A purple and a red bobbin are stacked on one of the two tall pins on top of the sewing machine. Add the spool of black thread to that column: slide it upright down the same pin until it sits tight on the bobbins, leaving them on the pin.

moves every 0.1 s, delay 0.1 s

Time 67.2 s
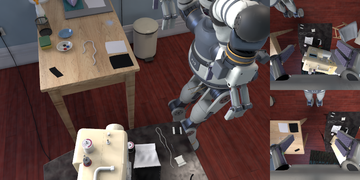C551 R526620432500600500528500404120e541593491 L557620341500600500528500404120e568593401

hold
L498507500501501498500
L496517499503503494492
L492529499505505490500
L489540498507507487487
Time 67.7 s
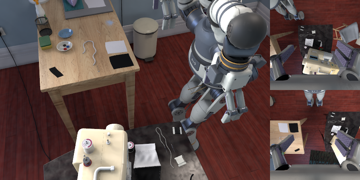C551 R526620432500600500528500404120e541593491 L556625341506600503525501403120e566594400

L488548497507510486500e473519495
L488551497507511486481e471522495
L488552497506512487500
L488552496505513488492
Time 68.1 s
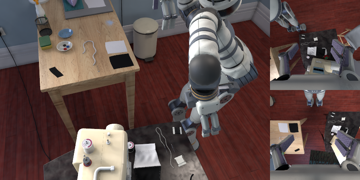C551 R526620432500600500528500404120e541593491 L551645340527596510512508401100e556602398

L489552495503514491500
L489552495502515493490e480522501
L489552496500515496500e482521505
L488552496499515500488e489514505
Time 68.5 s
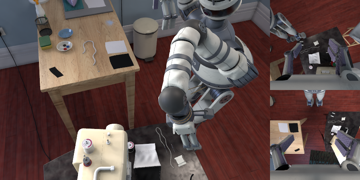C551 R526620432500600500528500404120e541593491 L547668338542591508492512401082e546611397

L487552497496514505500e500500505
L486552499493512511487e508490504
L482547504491508517500e513484506
L479544508491504522495e516481505
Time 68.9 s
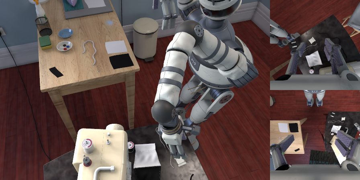C551 R526620432500600500528500404120e541593491 L541691337534594495473505404059e545613398

L477535511490499525500e518480505
L478528514492494526500e517482502
L478523516494491525500e517483496
L477518516495489525500
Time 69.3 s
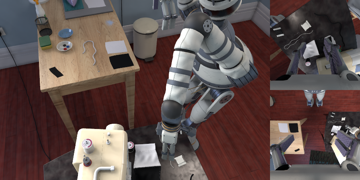C551 R526620432500600500528500404120e541593491 L532706343501599484478485404056e550607400

L477516517496487524500
L478515517498485523500
L479514518500485522500e544497406
L478512519501485523500e541519397
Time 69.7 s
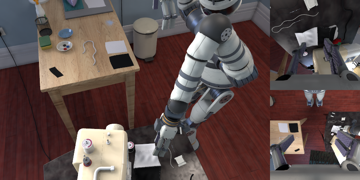C551 R526620432500600500528500404120e541593491 L523714350474594477503477403056e560600387

L475509519501484523500e524536417
L473508520502483523500e504544442
L474508519504484523500e490543464
L475507518505484523500e482540478
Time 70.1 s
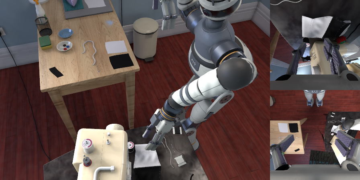C551 R526620432500600500528500404120e541593491 L513719358453583470531483406056e568611354

L480507516505487519500e479531491
L484506513504490515500e479523500
L490504508503493509500e487515501
L495501503e495507499
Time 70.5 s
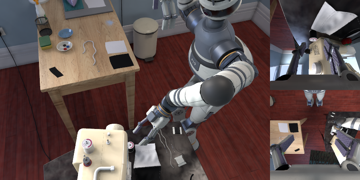C551 R526620432500600500528500404120e541593491 L506722365440572465549498413056e559625350

Le500502499
L500499500
hold
L497505498
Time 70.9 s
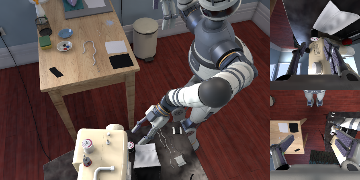C551 R526620432500600500528500404120e541593491 L505721365439571464551500414056e558626349

L491512495
L486518492
L483522490
L483522490
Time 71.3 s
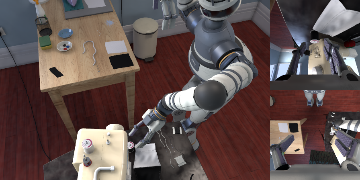C551 R526620432500600500528500404120e541593491 L501727363439571464551500414056e555630350

L485520492
L489513495
hold
hold
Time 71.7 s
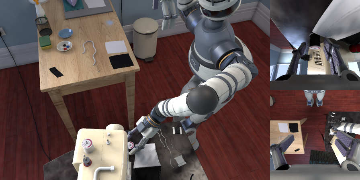C551 R526620432500600500528500404120e541593491 L495734360439571464551500414056e551637350

L501500500500500501472
hold
L500500500
hold
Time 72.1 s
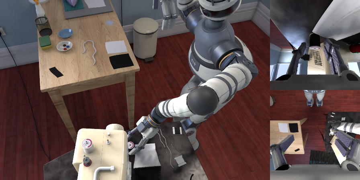C551 R526620432500600500528500404120e541593491 L495734360439571464551500414056e551637350

hold
hold
hold
hold
L502490503500500500494
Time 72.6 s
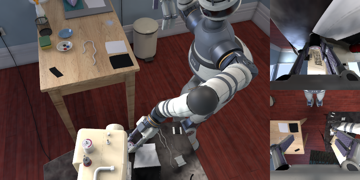C551 R526620432500600500528500404120e541593491 L495734360439571464551500414033e551637350

L504479507
L506466511
L508458513
L508451513e521460508
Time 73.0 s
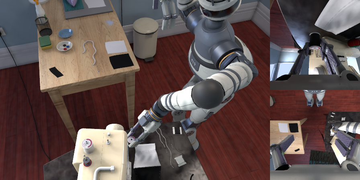C551 R526620432500600500528500404120e541593491 L497724363439570465550500414033e554630351

L508449512e525461509
L506447511e529460511
L506450510e531464511
L503446507e537473502
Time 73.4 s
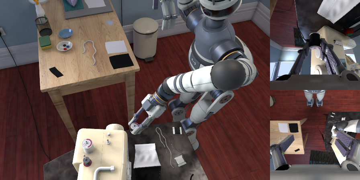C551 R526621432500600500528500404120e541593491 L501702368439571465550500414033e564613354

L502447505e537488489
L500447502e533500482
L497445498e528506480
L495446494e521512480
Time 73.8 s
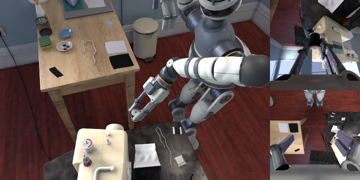C551 R526620432500600500528500404120e541593491 L502680370439571464550500414033e580607351

L493447490e513515481
L489450484e505517483
L485451479e499516487
L481458473e493517489
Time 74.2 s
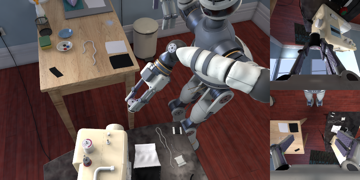C551 R526620432500600500528500404120e541593491 L498658365439571465550500414033e586612344

L478462468e488518491
L475469463e485517493
L473477459e485514496
L470484456499500501500e486507501
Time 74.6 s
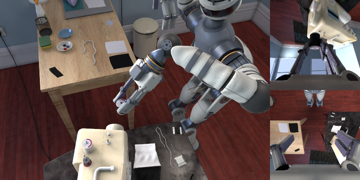C551 R526620432500600500528500404120e541593491 L489643352440572465550500414033e581619340

L469492455
L469499455
L469503455
L470508456
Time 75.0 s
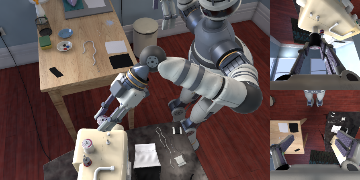C551 R526620432500600500528500404120e541593491 L476640333440572465550500413033e574621341

L472511459
L477511466
L483510476
L491505487
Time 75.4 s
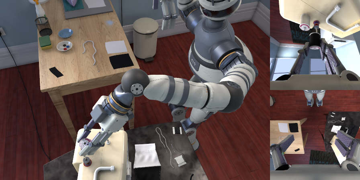C551 R526620432500600500528500404120e541593491 L465645318439571465550500413033e565625345

L497502494
hold
hold
L500501500
L500502500
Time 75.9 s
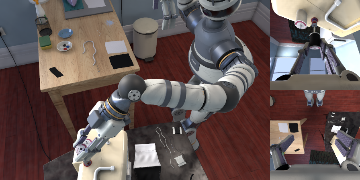C551 R526620432500600500528500404120e541593491 L464646316439571464550500413033e562627346

L500504500
L500505500
L500505500
L500505500
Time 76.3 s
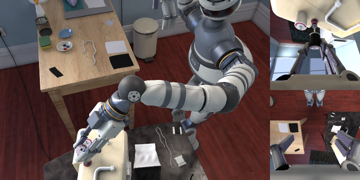C551 R526620432500600500528500404120e541593491 L464647316439571464550500414033e563627345

L500505500
L500506500
L500506500
L500506500
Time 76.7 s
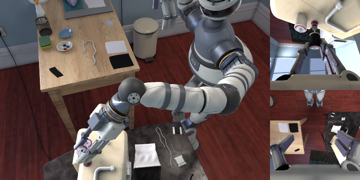C551 R526620432500600500528500404120e541593491 L464649316439571464550500414033e563628344

L500506500
L500506500
L500506500
L500506500
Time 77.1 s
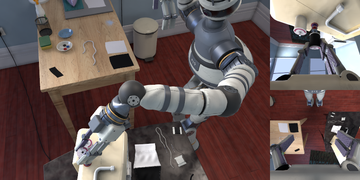C551 R526620432500600500528500404120e541593491 L464652316439571464550500414033e564629343

L500506500
L500505500
L500504500
L500503500
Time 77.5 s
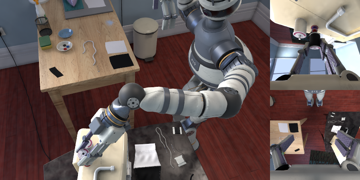C551 R526620432500600500528500404120e541593491 L464654316439571464550500414033e564630343

L500502500
L500502500
hold
L500501500
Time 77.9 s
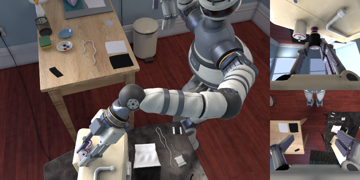C551 R526620432500600500528500404120e541593491 L464655316439571464550500414033e564630342

L500502500
hold
L500503500
L500504500
L500500500
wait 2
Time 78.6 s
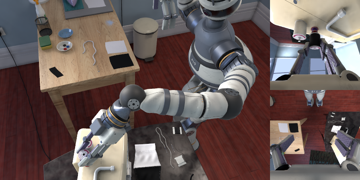C551 R526620432500600500528500404120e541593491 L464655316439570464550500414033e565630342

hold
hold
hold
L500500500500500500511
hold
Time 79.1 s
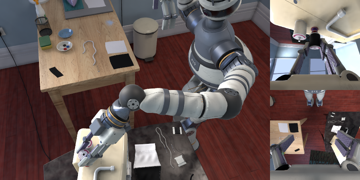C551 R526620432500600500528500404120e541593491 L464655316439571464550500414033e564630342

hold
hold
hold
hold
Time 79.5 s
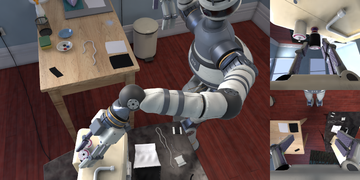C551 R526620432500600500528500404120e541593491 L464655316439571464550500414044e564630342

L502498501
L509491505
L517483510500500500511
L524479514
L529478518500500500535
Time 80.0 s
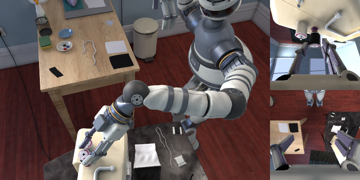C551 R526620432500600500528500404120e541593491 L467652318439570464550500414044e568628341

L534478520
L535479520501500499540
L530483517501500499535
L520489512
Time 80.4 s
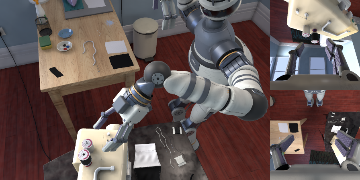C551 R526620432500600500528500404120e541593491 L481642326438570464550500414081e579625337

L510495506
hold
hold
hold
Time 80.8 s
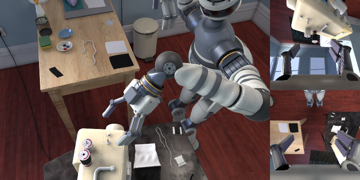C551 R526620432500600500528500404120e541593491 L486639329439570464550500414092e583624337

hold
hold
hold
hold
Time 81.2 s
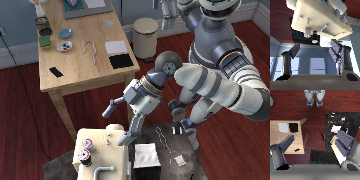C551 R526620432500600500528500404120e541593491 L486639329439570464550500414092e583624337

hold
hold
hold
hold
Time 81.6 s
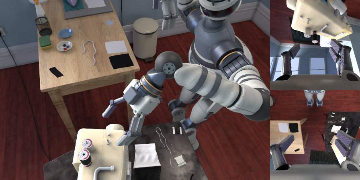C551 R526620432500600500528500404120e541593491 L486639329439571464550500414092e583624337

done
